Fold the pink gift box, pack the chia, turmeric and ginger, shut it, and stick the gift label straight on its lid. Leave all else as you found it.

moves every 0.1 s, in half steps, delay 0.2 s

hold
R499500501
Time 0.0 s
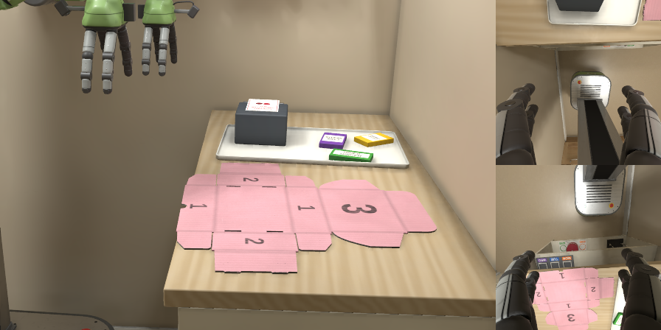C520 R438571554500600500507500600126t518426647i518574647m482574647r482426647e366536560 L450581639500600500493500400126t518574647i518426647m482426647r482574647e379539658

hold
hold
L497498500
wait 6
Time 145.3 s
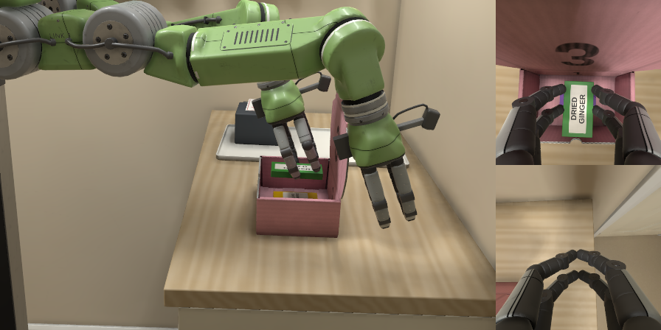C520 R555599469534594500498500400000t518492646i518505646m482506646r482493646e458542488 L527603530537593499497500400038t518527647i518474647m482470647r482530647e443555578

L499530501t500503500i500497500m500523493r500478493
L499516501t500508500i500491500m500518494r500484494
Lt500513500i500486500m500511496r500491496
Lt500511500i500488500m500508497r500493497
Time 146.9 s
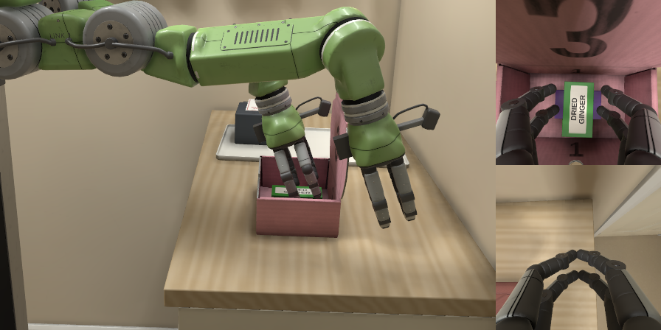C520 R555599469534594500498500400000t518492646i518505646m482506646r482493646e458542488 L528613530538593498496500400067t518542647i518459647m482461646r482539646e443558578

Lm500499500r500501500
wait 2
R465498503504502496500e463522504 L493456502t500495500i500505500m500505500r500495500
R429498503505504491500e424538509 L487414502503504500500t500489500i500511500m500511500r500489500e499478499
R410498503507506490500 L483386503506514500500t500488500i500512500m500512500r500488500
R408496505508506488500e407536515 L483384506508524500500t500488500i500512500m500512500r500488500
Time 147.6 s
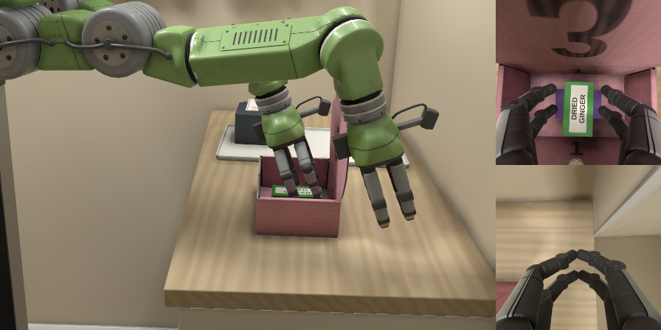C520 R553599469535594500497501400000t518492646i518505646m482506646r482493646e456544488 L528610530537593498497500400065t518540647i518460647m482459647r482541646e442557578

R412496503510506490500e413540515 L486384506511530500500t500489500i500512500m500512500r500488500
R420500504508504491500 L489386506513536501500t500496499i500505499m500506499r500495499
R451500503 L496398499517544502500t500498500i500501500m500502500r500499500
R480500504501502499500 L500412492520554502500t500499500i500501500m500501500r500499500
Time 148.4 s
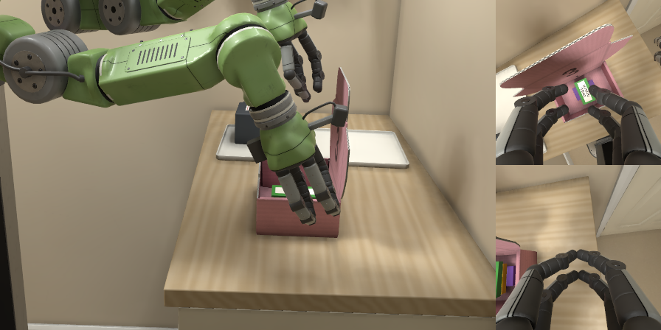C520 R529599470545589505492509401000t518492646i518505646m482506646r482493646e429554493 L525568529536593496447517417028t518521646i518478646m482478647r482522646e446541574

L527456459524566500500t500501500m500499500
L546466450521562501500
L568474438518556501500
L581480430517552499500
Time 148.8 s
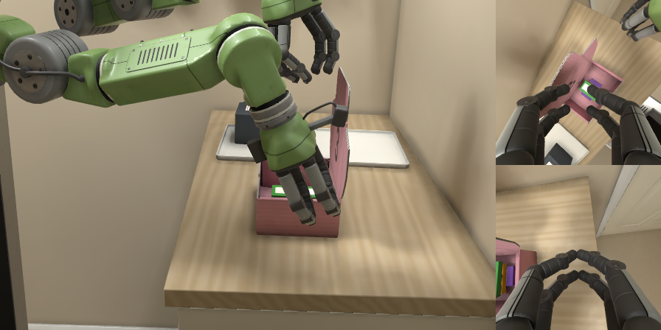C520 R529598470545589505492509401000t518492646i518505646m482506646r482493646e429554493 L528558521533594496414528457026t518521647i518479647m482480647r482521647e453533567

L585482429515550498500
Re501498499 L578484433513548498500e570442445
L551486457508532497500
L519492485
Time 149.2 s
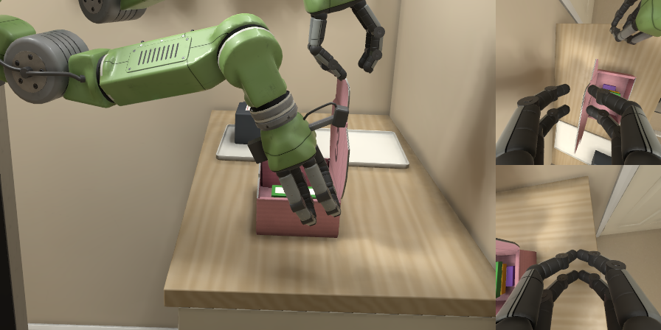C520 R529599470545589505492509401000t518492646i518505646m482506646r482493646e429554493 L544554507530595497405530497026t518521646i518479647m482479647r482521647e468521555

hold
hold
L497500503499500499500
hold
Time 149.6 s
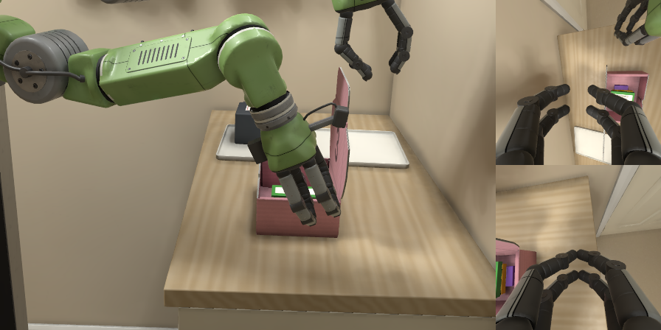C520 R529599470545589505492509401000t518492646i518505646m482506646r482493646e428554493 L551553501530595497405530512026t518521646i518479647m482479647r482521647e474515550

hold
R501498501
R500498503
hold
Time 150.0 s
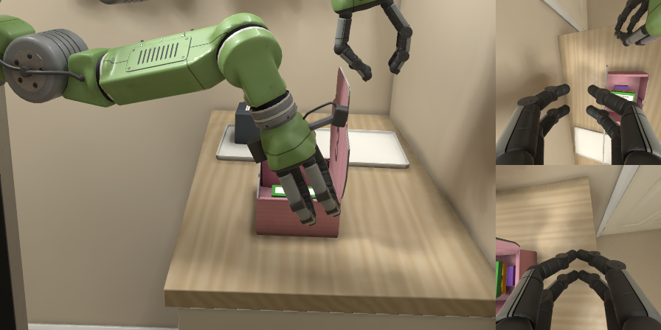C520 R529599470545589505492509401000t518492646i518505646m482506646r482493646e429554493 L551553501531595496406531512026t518521646i518479647m482479647r482521647e474516550

hold
hold
B498502501
B492511506
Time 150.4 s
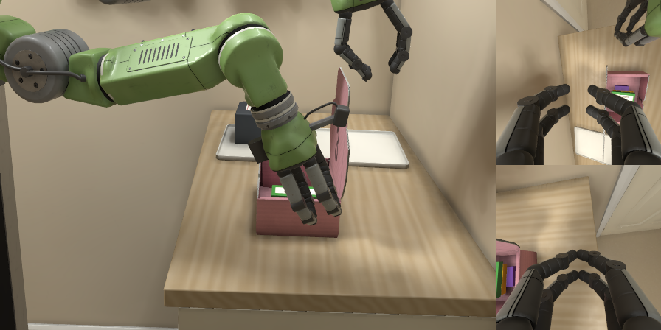C520 R529599470545589505492509401000t518492646i518505646m482506646r482493646e429554493 L551553501531595496406531512026t518521646i518479647m482479647r482521647e474516550

B482524514
B473535521
B468540524
B469539523
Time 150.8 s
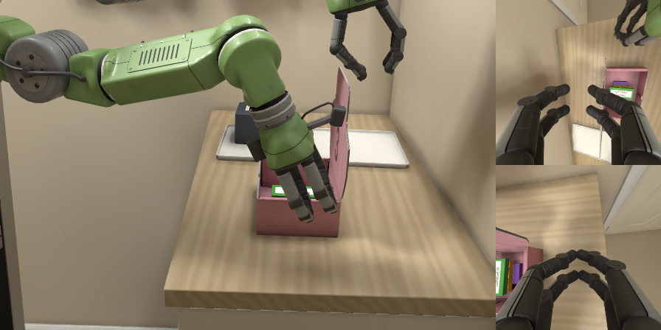C520 R528600478544590507494510401000t518492646i518505646m482506646r482493646e427554498 L549554510530595498405530510026t518521646i518479647m482479647r482521647e471516557

B475531519
B486518511
hold
hold
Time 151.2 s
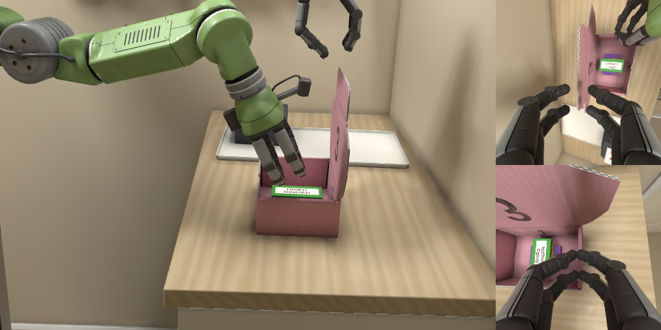C520 R519597506545589508501508400000t518492646i518505646m482506646r482493646e418554517 L537551540532595498405532503026t518521646i518479647m482479647r482521647e459516578

hold
hold
hold
hold
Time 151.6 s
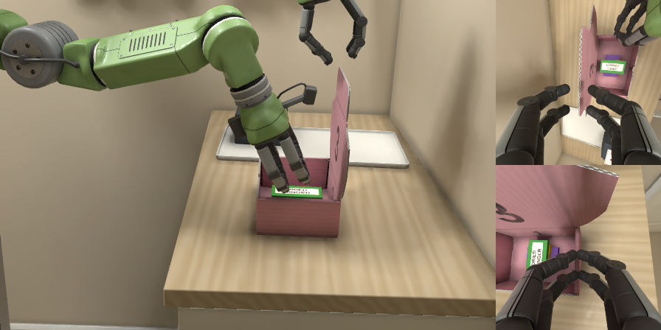C520 R521600502544590509500510400000t518492646i518505646m482506646r482493646e418554518 L540554536530595499405530504026t518521646i518479647m482479647r482521647e458516579

hold
Rr500503498
hold
hold
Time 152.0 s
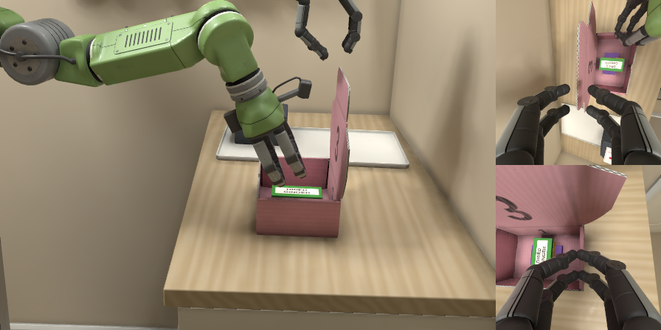C520 R519598505544589508501509400000t518492646i518505646m482506646r482493646e418554518 L538552538531595499405531503026t518521646i518479647m482479647r482521647e458516580

R503516500r500503499 L503522500500500497500
R506532503 L506544503500500492500
R504534504 L509558505500500489500
R500524503 L511554502498500490500t500498500i500504500m500503500r500497500
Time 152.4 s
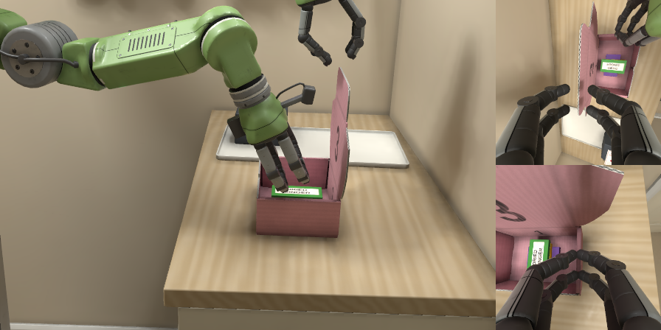C520 R521601504544589509501509400000t518492646i518505646m482506646r482493646e418554518 L540556537532595499405532503026t518521646i518479647m482479647r482521647e458517579

R499518501 L507534501500500494500t500495500i500506500m500505500r500495500
R496524502 Li500506500r500495500
R496524502r500505499 Lt500495500i500506500m500505500r500495500
Re504522498 Lt500496500i500506500m500505500r500495500
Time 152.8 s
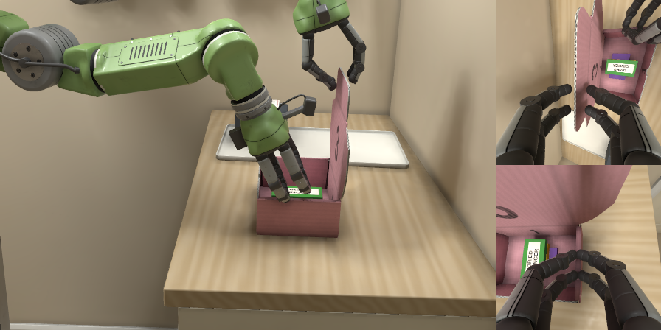C520 R522604504545589508501509400000t518492646i518505646m482506645r482492646e419556518 L542565537537593499407537503019t518518646i518483647m482482647r482518647e457526580

Re501522499 Lt500496500i500506500m500505500r500495500e503498500
Lt500496500i500506500m500505500r500495500
Lt500496500i500506500m500505500r500495500
Lt500496500i500505499m500505500r500494500
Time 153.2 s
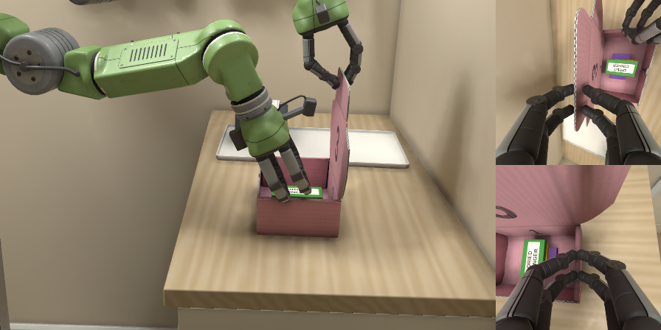C520 R522605504545589508501509400000t518492646i518505646m482505645r482491646e420557518 L542565537537593499407537503007t518513646i518490647m482488647r482512647e457525580

Lt500495500i500502499m500505500r500499499
Lt500499499i500504498m500502499r500497498
Lt500492496i500517492m500513493r500485493
Lt500484491i500528484m500524486r500474486
Lt500479488i500533479m500530481r500468481
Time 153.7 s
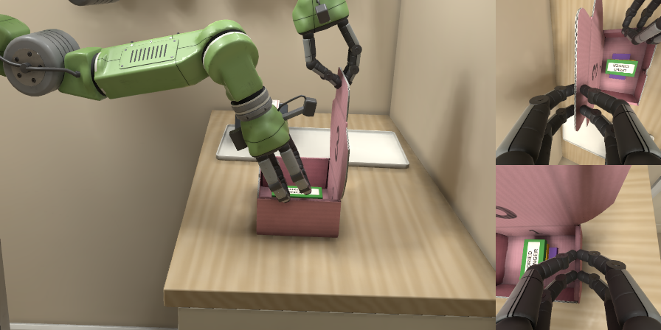C520 R522605504545589509501509400000t518492646i518505646m482505645r482491646e420558518 L542565537537593499407537503001t518509647i518492648m482492647r482510647e457525580

Lm500528482
hold
hold
Rt500503499 Lm500528482
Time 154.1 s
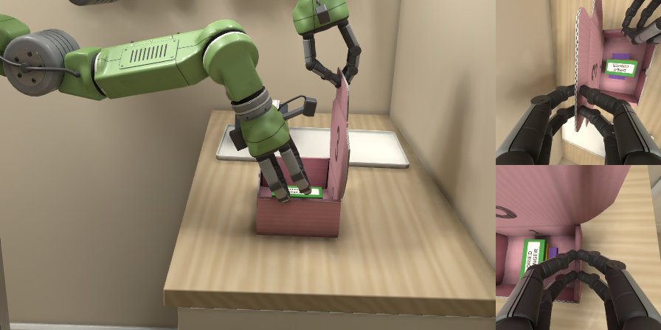C520 R522605504545589509501509400000t518492646i518505646m482505645r482491646e420558518 L542565537537593499407537503000t518507645i518494647m482494646r482508646e457525580

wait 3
L490502502499502483500
L480508501499502466500
L470512503498500458500
Rt500502499 L472514501498500458500
Rm500497500 L475520501500500459500
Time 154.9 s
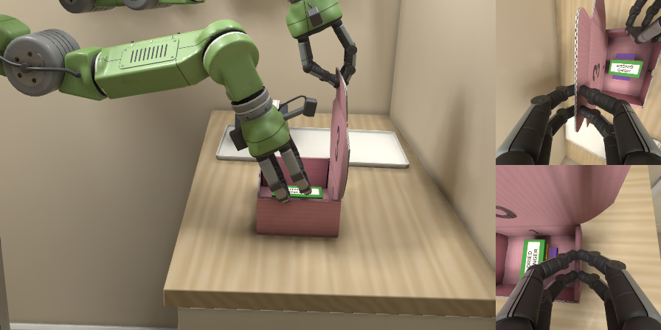C520 R522605504545589509501509400000t518492646i518505646m482505645r482491646e420558518 L540565537547588498412547503000t518507645i518494647m482494646r482508646e451534581

L477524501498500460500
L480530501498500460500
L482534502500500465500
L480540501500502473500t500482490m500530481r500471483
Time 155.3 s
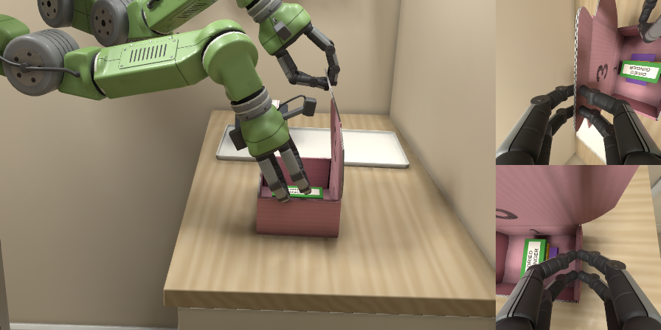C520 R522605504545589509501509400000t518492646i518505646m482505645r482491646e420558518 L535566537570571497429570502000t518507645i518494647m482493646r482507646e438552585

L480546501501502484500
L483552501501500493500
L487552502t500486493i500525486m500523488r500478488
L492544500t500494497i500509496m500507497r500492496
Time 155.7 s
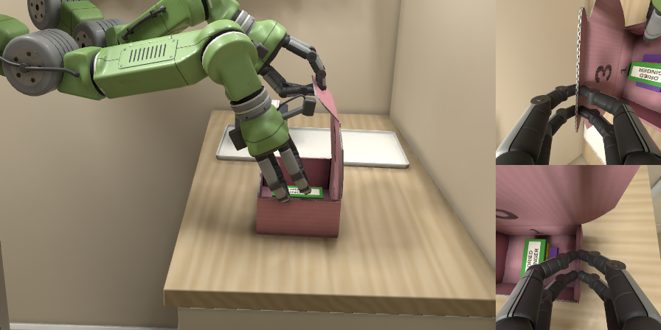C520 R521605504545589508501509400000t518492646i518505646m482505645r482491646e420558518 L531570538583555496445583501000t518507645i518494646m482494645r482506646e428563590

L497532500t500499499i500499501m500498501r500499499
L500524500t500499499i500498501m500497501r500499499
L500522500t500497498i500500501m500499501r500497498
L499518501t500499499i500501500m500501500r500499499
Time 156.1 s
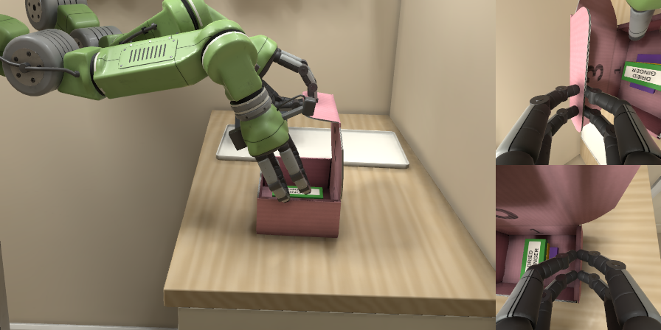C520 R521605504545589508501509400000t518492646i518505646m482505645r482491646e420558518 L528575538585553496447585501000t518510646i518494646m482494645r482509647e425566592

L497516500t500501499i500500499m500499500r500501499
L497518500t500508500i500490499m500492500r500509499
L497518500t500505500i500494499m500496500r500505499
L494522500502500510500t500508501i500490499m500491500r500508500
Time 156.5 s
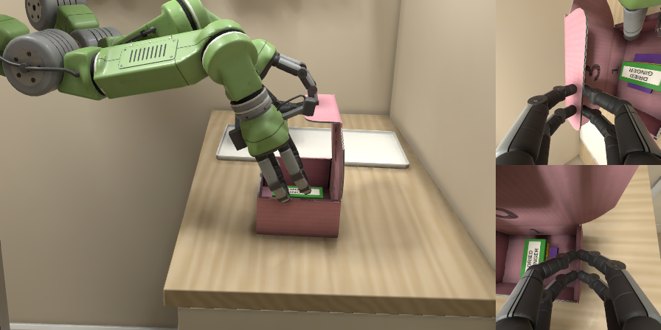C520 R521605504545589508501509400000t518492646i518505646m482505645r482491646e420558518 L528577538584554496446584501005t518510646i518490647m482490646r482510646e424567592

L490524502502500515500t500511501i500487499m500487500r500510501
L490524502502500518500t500515501i500482499m500482499r500515501
L492524500501500520500i500484499m500484499
L494522500501500520500t500505500i500489499m500489499r500508500
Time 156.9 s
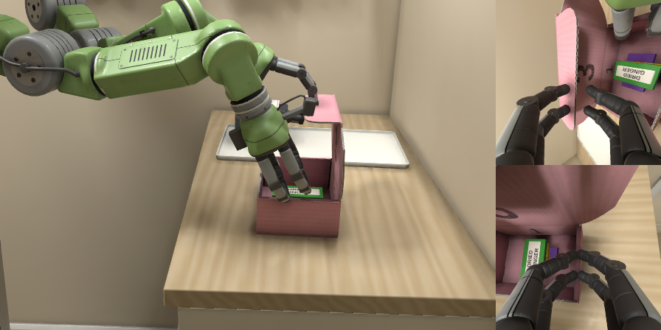C520 R521605504545589508501509400000t518492646i518505646m482505645r482491646e420558518 L526579538582558497442582502028t518521646i518477646m482477646r482519646e424567592

L499520501502500521500
L504518501502500521500i500501500m500501500
L508518500501500523500i500504500m500504501
L508518500501500523500i500507501m500506501
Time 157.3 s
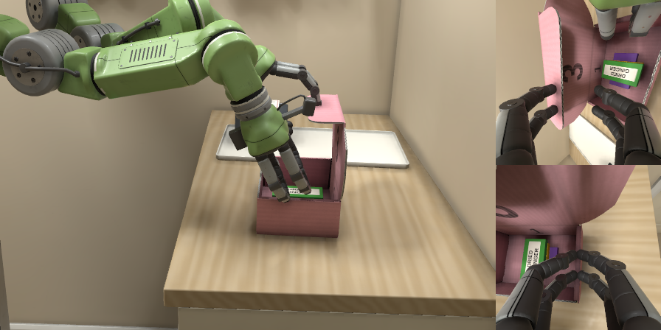C520 R521605504545589508501509400000t518492646i518505646m482505645r482491646e420558518 L524582538574567497433574503056t518531647i518459645m482459645r482531646e426564591

L510518501501500520500i500508501m500508501
L510518501501500520500i500509501m500509501
R497516500 L510514501501500520500i500509501m500509501
R500484494501494501500t500498499i500501499m500502500r500502499 L504490501i500509500m500508500
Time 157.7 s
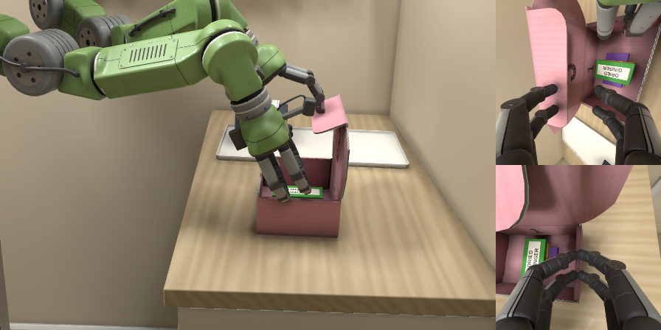C520 R521605504545589508501509400000t518492646i518505646m482505645r482491646e420558518 L525584538565576498424565503054t518531647i518461646m482461646r482531646e431560589

R502448483501486499500t500491500i500511500m500510501r500494500 L499464501502500507500i500508500m500506500
R511426453501470493500t500487501i500517501m500515501r500489500 L500444500502500507500
R514432429502452489500m500513501r500488501 L504438501500500508500
R520444426504440487500 L516434501500500511500i500501500m500499500
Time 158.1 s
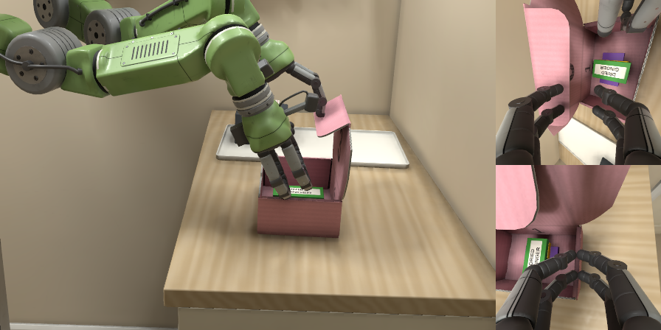C520 R522601502544589511505510401003t518488645i518507646m482508645r482491646e421556517 L526582538558581498419558503045t518531647i518470646m482471646r482531646e435556587

R525452438505436486500 L523438508496500516500t500497500i500503500m500503500r500498500
R530460459504434484500 L512460546477498525500t500495500i500505500m500505500r500492500
R530468479504432484500t500501500i500500499 L491488590456496533500t500495500r500490500
R529468492502430486500 L485504614445496533500t500495500i500504500m500505500r500495500
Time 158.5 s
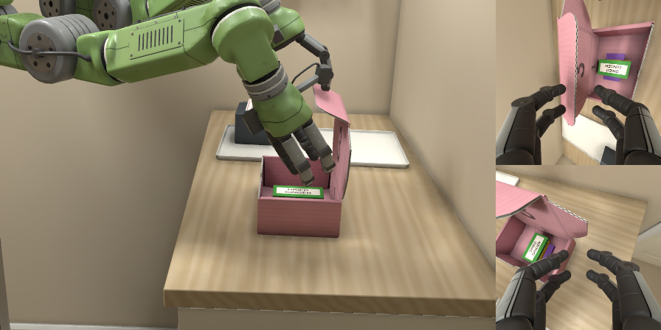C520 R526588489543585531543511411027t518478647i518521647m482520646r482480647e432549505 L529569538551586498414551503041t518530647i518474646m482472647r482531646e442545584

R529466492502432483500 L493508613445496533500t500495500m500503500r500496500
R531466490504434484500 L518522598450496530500t500494498i500507498m500508498r500493498
R531470488502438486500 L543534580456496527500t500498500i500501500m500501500r500498500
R521478489501458490500 L558544576457496526500t500496499i500506499m500506499r500494499
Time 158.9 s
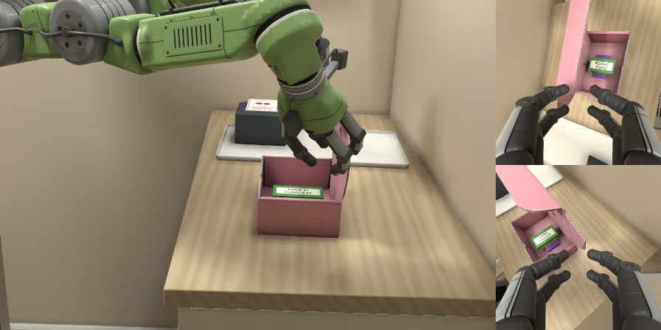C520 R533582486531579552582506443026t518479647i518521646m482521646r482479647e447538493 L528569557532589468405529487029t518523647i518479646m482478647r482523646e443546603

L562542580457496526500t500500501i500497501m500497501r500502501
L541528562470496518500
R496494504499500499500 L514508532486498506500
Lt500501500
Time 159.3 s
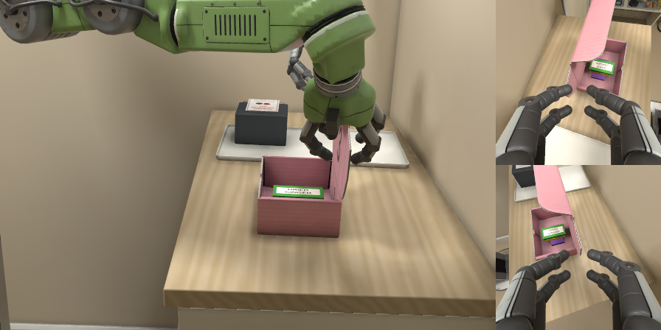C520 R537579484518576562596501471026t518479647i518521646m482521646r482479647e459528486 L538577572516580442402504479021t518519646i518483646m482483646r482518646e453544616

R494496500 L493498499
R496500502 L497502497
R503516514500504500500 L504516487500498500500
R510532528500508500500 L510532474500496500500
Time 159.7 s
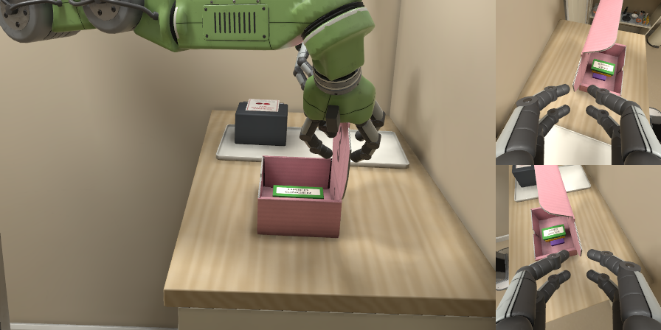C520 R537578484519577561596500471026t518479647i518521646m482521646r482479647e459528486 L540577576514577437402500478026t518521647i518479646m482479647r482521646e455544619

R513542539500508500500 L513544466500494500500
R511542538500508500500 L514542464500494500500
R505528527500506500500 L508528474
R499510513 L501510490
